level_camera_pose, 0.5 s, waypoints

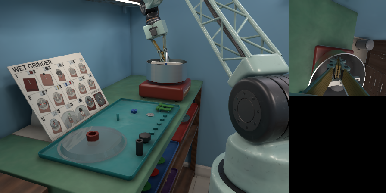R 127 231 1365, 31 94 -12, 88 -33 -33, 0. Base. Camera 408, 0 31 95, 100 0 0
R532558591531594488588467467000 B500500500

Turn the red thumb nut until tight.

R536558590531594489588467467000
